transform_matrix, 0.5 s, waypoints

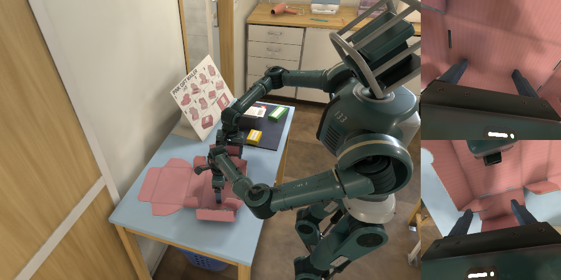R 486 -116 90, 5 0 -100, 100 5 5, 85. L 503 27 15, 0 0 -100, 6 -100 0, 100. Base. Camera 317 850 1019, 19 -74 -65, -98 -20 -6
right matrix: -0.045 0.998 0.054 0.486 0.999 0.045 -0.003 -0.116 -0.006 0.054 -0.999 0.090; gripper: 0.085
left matrix: 0.998 0.056 0.004 0.503 0.056 -0.998 0.001 0.027 0.004 -0.001 -1.000 0.015; gripper: 0.100
base: 0.000 0.000 0.000

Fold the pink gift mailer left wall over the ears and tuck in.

right matrix: -0.046 0.998 0.035 0.539 0.999 0.046 -0.003 -0.114 -0.005 0.035 -0.999 0.109; gripper: 0.110
left matrix: 0.999 0.045 -0.007 0.500 0.045 -0.999 0.009 0.029 -0.007 -0.009 -1.000 0.002
